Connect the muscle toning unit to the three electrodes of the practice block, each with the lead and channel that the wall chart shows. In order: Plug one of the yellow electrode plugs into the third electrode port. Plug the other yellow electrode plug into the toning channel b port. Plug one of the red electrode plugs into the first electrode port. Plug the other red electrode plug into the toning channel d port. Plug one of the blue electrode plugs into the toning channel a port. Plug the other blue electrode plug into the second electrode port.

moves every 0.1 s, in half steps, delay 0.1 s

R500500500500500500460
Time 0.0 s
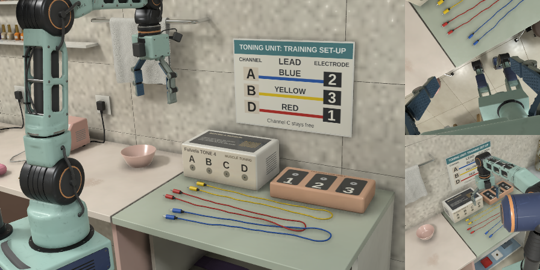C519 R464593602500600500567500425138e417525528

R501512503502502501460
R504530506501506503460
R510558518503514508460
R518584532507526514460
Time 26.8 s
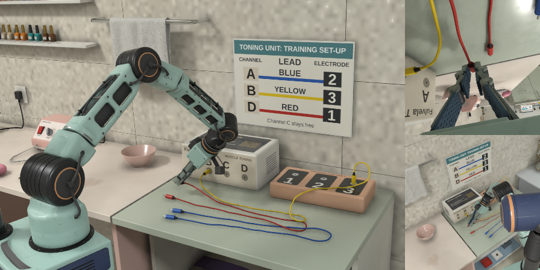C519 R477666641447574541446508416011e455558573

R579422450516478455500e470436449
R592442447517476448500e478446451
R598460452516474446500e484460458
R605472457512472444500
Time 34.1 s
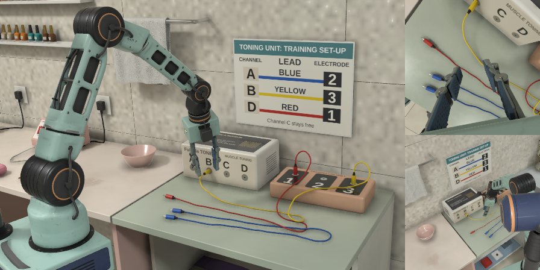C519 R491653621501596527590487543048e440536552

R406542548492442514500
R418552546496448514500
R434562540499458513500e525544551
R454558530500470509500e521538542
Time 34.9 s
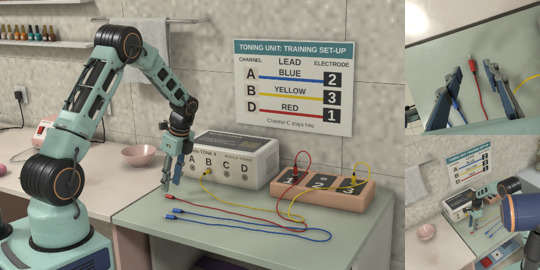C519 R466671635477596515557500582048e448548566

hold
hold
R498508499500502500480
R498520499
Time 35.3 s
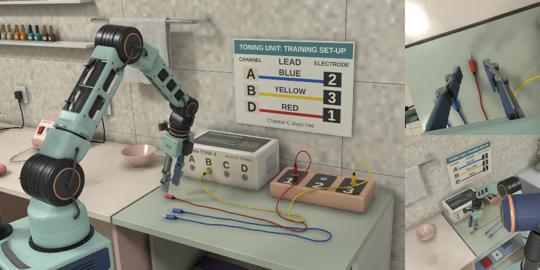C519 R466672635477596516557500582047e448548566

R496530500
R496532500
R498530499
R500520500
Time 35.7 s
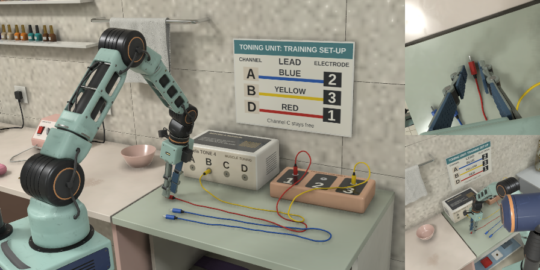C519 R466678635477596516557500582028e450551568

R500512500
R500506500
hold
hold
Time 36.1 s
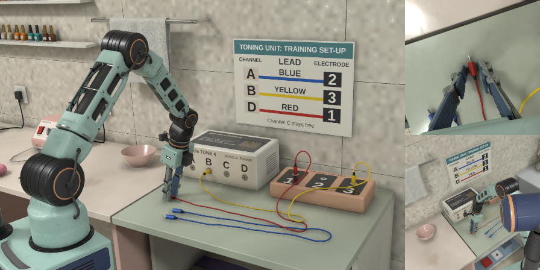C519 R466680635477596516557500582028e451552569

R500500500500500500472
hold
hold
hold
hold
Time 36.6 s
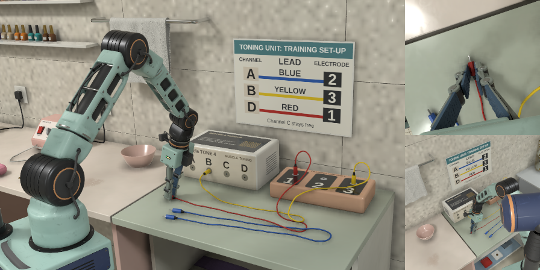C519 R466680635477596516557500582012e451552569

hold
hold
hold
R500488500
R500472500500504500500
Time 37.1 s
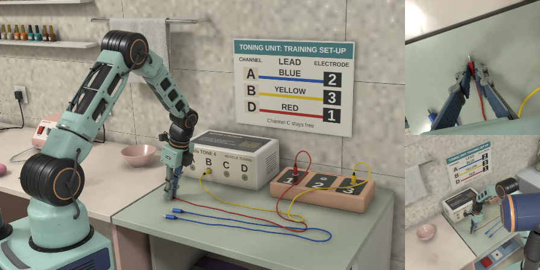C519 R466679635477596516557500582011e451551568

R503448499498514499500
R509430500496524498500
R527428499495538498500
R546442501493552497500
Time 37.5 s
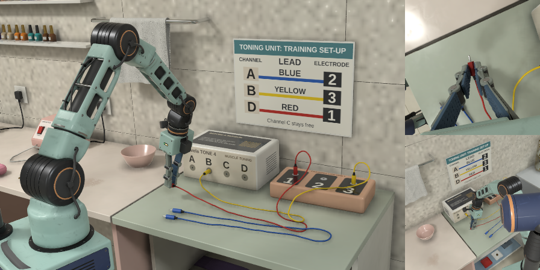C519 R469666635482597518571500570011e444544564

R572460502492558499500
R591476503495560498500
R604490503497560497500
R608496503500560496500
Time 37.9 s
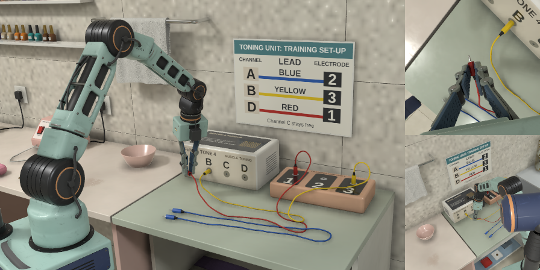C519 R487659635492598519595502531011e444545565

R610500504502562496500
R608502503502562496500e516530527
R602506502503562497500e516532527
R589510503506560496500e513528524
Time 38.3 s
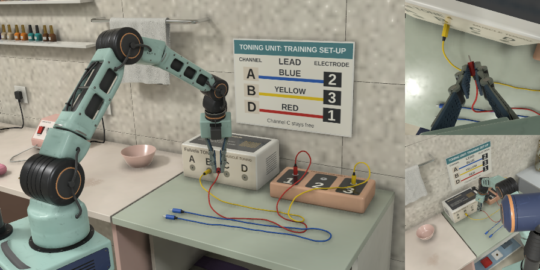C519 R511660635503598521599500484011e449552570

R565516501508556497500
R541522501508550497500
R522522501506536496500
R507516499503522497500
